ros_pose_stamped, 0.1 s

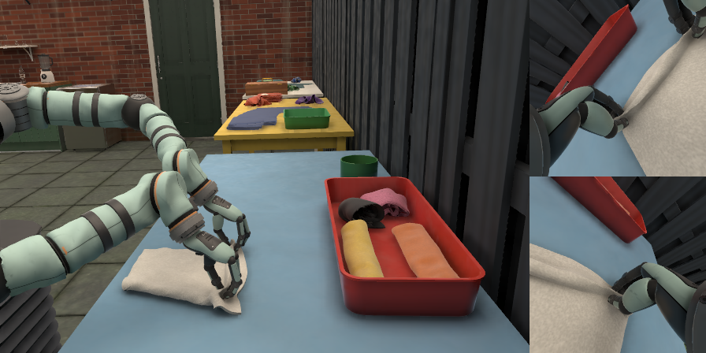R 646 -115 17, 2 -1 -100, 93 -37 2, 1, tips 13 36 102, 17 49 104, 4 50 104. L 641 61 17, 2 0 -100, -100 9 -2, 2, tips 15 -35 102, 18 -49 104, 4 -50 104. Base. Camera 764 -780 425, -5 96 -29, 100 4 -4
right_pose: {position: {x: 0.6462, y: -0.1151, z: 0.0173}, orientation: {x: 0.828, y: 0.561, z: 0.004, w: 0.011}}
right_gripper: {position: 0.0015}
right_thumb: {thumb_x: 0.0133, thumb_y: 0.0356, thumb_z: 0.1020}
right_index: {index_x: 0.0173, index_y: 0.0493, index_z: 0.1043}
right_middle: {middle_x: 0.0040, middle_y: 0.0501, middle_z: 0.1041}
left_pose: {position: {x: 0.6406, y: 0.0612, z: 0.0170}, orientation: {x: -0.673, y: 0.739, z: -0.009, w: 0.006}}
left_gripper: {position: 0.0020}
left_thumb: {thumb_x: 0.0154, thumb_y: -0.0347, thumb_z: 0.1019}
left_index: {index_x: 0.0175, index_y: -0.0491, index_z: 0.1043}
left_middle: {middle_x: 0.0038, middle_y: -0.0495, middle_z: 0.1040}
base: {forward: 0.0000, left: 0.0000, turn_left: 0.000}

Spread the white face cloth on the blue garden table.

right_pose: {position: {x: 0.6423, y: -0.1139, z: 0.0372}, orientation: {x: 0.818, y: 0.575, z: 0.008, w: 0.013}}
right_gripper: {position: 0.0000}
right_thumb: {thumb_x: 0.0153, thumb_y: 0.0515, thumb_z: 0.0940}
right_index: {index_x: 0.0168, index_y: 0.0367, index_z: 0.0992}
right_middle: {middle_x: 0.0042, middle_y: 0.0435, middle_z: 0.1013}
left_pose: {position: {x: 0.6365, y: 0.0623, z: 0.0370}, orientation: {x: -0.673, y: 0.740, z: -0.008, w: 0.006}}
left_gripper: {position: 0.0000}
left_thumb: {thumb_x: 0.0153, thumb_y: -0.0505, thumb_z: 0.0947}
left_index: {index_x: 0.0165, index_y: -0.0352, index_z: 0.0993}
left_middle: {middle_x: 0.0034, middle_y: -0.0445, middle_z: 0.1018}
base: {forward: 0.0000, left: -0.0002, turn_left: 0.000}
